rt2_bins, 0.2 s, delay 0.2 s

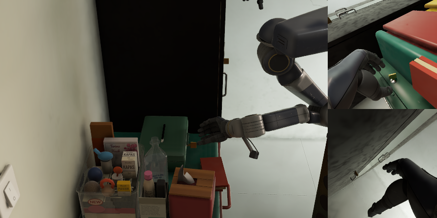R 458 76 428, 0 0 -100, 100 0 0, 96, tips 15 -12 123, 21 106 124, 4 106 125, -13 107 122, -28 104 102. L 167 423 59, 41 81 -43, -78 55 29, 49, tips 15 -15 125, 21 -80 126, 5 -78 126, -13 -76 122, -28 -80 110. Camera -1004 970 984, 81 -28 -52, -35 -94 -4

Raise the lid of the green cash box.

0 128 128 128 128 128 128 0 128 128 128 128 128 128 128 128 128 128 128 128 128 128 128 127 130 131 115 109 144 116 128 128 128 128 128 128 128 128 128 128 128 128 128 128 128
